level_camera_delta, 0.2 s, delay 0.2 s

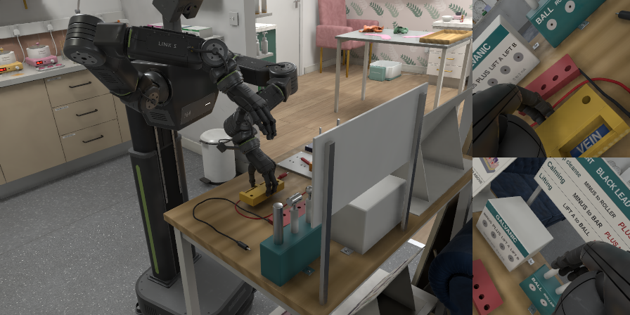R 23 366 915, 0 100 0, 85 0 -53, 81, tips 13 -10 103, 18 89 104, 3 90 105, -11 90 102, -24 88 86. L 37 595 1025, 0 100 0, -69 0 72, 50, tips 13 -8 105, 20 -71 105, 5 -71 105, -8 -33 51, -17 -33 46. Base. Camera 1495, -3 43 90, 100 6 0

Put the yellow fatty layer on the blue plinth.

R500500501500500500500 L550435567500501499485t503468493i499515498m500516497r500500499l500500498 B500500500
